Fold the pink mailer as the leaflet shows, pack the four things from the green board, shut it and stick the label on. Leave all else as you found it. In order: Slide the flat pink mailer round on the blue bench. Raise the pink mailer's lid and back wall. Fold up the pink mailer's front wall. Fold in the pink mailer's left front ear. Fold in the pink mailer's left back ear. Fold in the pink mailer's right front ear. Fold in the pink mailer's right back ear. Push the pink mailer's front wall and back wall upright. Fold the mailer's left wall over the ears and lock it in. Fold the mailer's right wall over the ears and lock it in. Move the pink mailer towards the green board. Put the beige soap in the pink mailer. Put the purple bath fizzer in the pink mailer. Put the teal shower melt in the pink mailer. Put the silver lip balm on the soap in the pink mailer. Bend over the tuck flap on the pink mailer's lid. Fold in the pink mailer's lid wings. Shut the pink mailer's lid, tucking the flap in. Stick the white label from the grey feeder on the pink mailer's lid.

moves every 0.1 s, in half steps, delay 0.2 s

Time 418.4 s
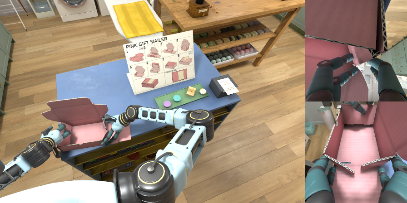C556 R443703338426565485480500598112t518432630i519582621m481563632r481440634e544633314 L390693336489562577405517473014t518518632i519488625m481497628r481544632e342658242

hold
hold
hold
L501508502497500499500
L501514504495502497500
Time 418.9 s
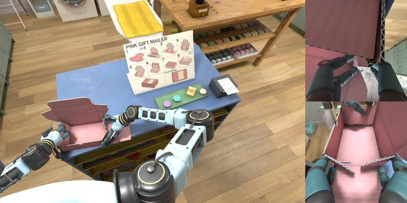C556 R443703338426565485480500598112t518432630i519582621m481563632r481440634e544633314 L390694336491560579405519474013t518517631i519488625m481497628r481544632e341658239

L501518504492502494500t501503500i500499501
L501520504492502494500t502505499i500498502
L501520504t502506499i500497503m500500501
Lt502505499i500498502m500500502
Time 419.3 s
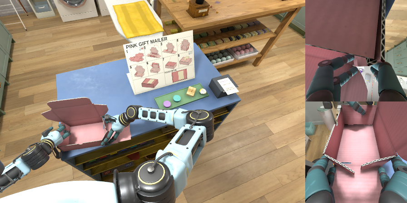C556 R443703338426565485480500598112t518432630i519582621m481564632r481440634e544633314 L391694336492561578405520475014t518519631i519489625m481497627r481544632e341657240

Lt501500500i500501500m500500503
Lt499497500i500501499m500501502
Lm500500503
Lt499497500m500498503
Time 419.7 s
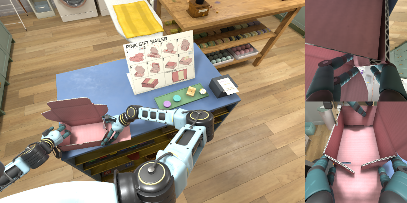C556 R443703338426565485480500598112t518432630i519582621m481564632r481440634e544633314 L391694337493562578405521475021t520524630i519486627m481499626r481544632e341657240

L497520503495500497500t499496501m500497504
L497524505499500496500t498494501m500495504
L496530508502500493500t498493500m500493504
L497532509t499492499m500491504
